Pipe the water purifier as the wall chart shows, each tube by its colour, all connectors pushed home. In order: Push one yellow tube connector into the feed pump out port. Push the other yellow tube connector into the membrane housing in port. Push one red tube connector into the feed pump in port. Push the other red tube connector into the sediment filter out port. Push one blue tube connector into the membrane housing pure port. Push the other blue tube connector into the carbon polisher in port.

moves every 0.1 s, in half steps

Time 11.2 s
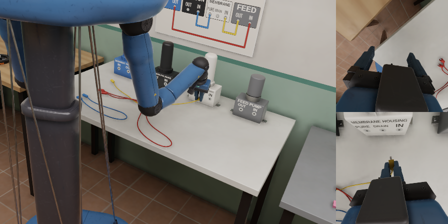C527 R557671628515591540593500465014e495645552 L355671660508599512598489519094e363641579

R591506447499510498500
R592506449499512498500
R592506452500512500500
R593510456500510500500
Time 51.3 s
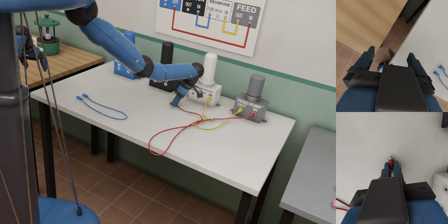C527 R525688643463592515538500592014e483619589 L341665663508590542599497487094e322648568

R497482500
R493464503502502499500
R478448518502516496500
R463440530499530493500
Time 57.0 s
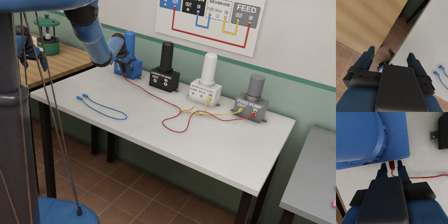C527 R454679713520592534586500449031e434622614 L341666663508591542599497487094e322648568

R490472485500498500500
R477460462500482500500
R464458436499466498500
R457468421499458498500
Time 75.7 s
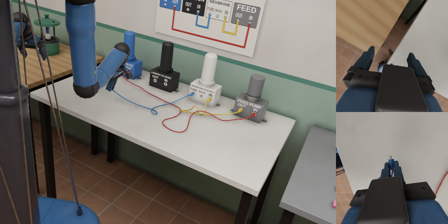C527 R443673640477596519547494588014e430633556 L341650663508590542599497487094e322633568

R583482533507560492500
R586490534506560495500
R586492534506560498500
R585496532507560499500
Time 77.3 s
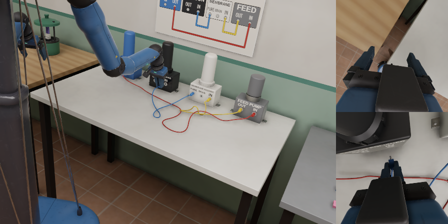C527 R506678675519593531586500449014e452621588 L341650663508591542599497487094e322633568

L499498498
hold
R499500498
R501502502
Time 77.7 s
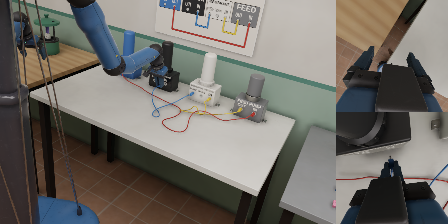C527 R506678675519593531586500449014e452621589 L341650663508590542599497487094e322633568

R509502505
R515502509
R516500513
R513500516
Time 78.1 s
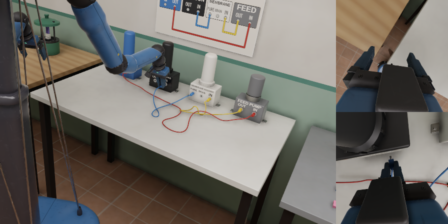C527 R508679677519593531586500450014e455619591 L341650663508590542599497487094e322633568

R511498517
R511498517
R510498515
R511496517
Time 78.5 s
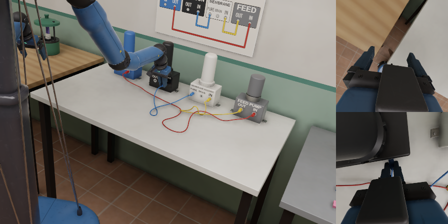C527 R510679679518594530586500450014e457616595 L341650663508590542599497487094e322633568

R512496518
R513496520
hold
hold
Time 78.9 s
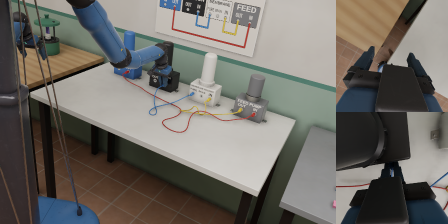C527 R510679680517594529586500450014e458614596 L341650663508590542599497487094e322633568

hold
R503498503
R497498497
R496500495
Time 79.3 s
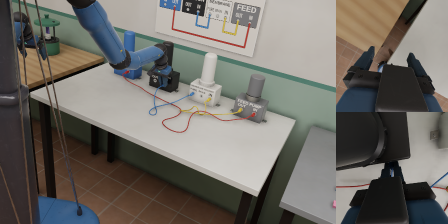C527 R510679680518593531586500449014e457616595 L341650663508591542599497487094e322633568

R496500495
hold
hold
R497500497500500503540
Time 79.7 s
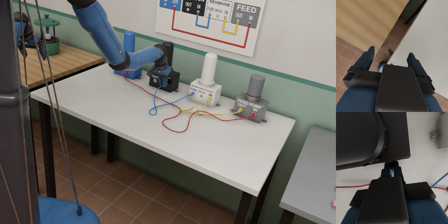C527 R510679680519593532586500449014e456616594 L341650663508591542599497487094e322633569

R499500498498500501540
R499500498500500500540
R499500498500500500540
R501500502500500500531
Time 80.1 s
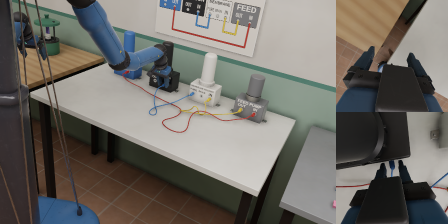C527 R510679680519593532586500449044e456616594 L341650663508590542599497487094e322633568

R501496502
R497484493
R491470482
R477454459502500499500
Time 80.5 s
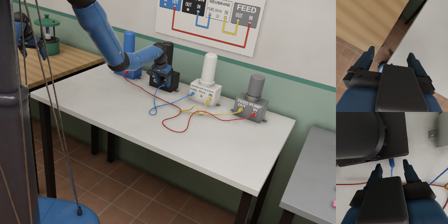C527 R509676679519593532586500449060e455618593 L341650663508591542599497487094e322633568

R463444438503500497500
R456444425506500498500
R455448421506500498500
R457454424503500497500
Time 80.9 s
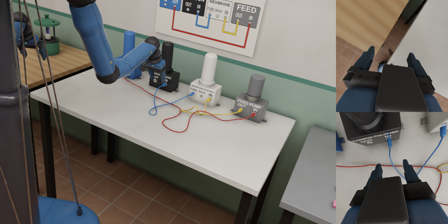C527 R502665666520592535586500449060e446627577 L341650663508590542599497487094e322633568

R463460435502500499500
R472472453502500499500
R483484473
R493492488
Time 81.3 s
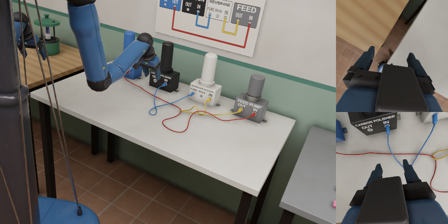C527 R494657653522590537586500449060e440631568 L341650663508590542599497487094e322633568

R497498497
hold
hold
hold
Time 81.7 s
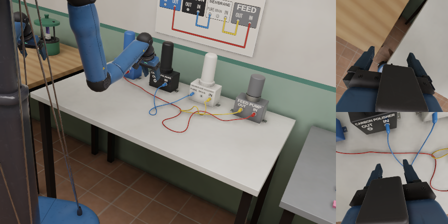C527 R494657652522591536586500449060e440631568 L341650663508590542599497487094e322633568

hold
hold
hold
hold
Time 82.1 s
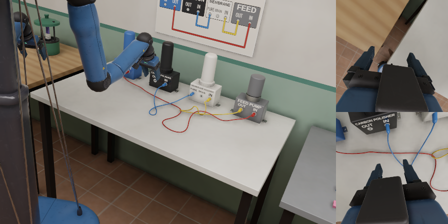C527 R494657652522591536586500449060e440631568 L341650663508590542599497487094e322633568

hold
hold
hold
hold
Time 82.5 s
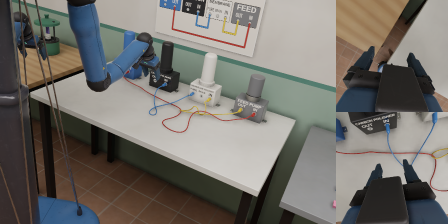C527 R494657652522591536586500449060e440631568 L341650663508590542599497487094e322633568

done
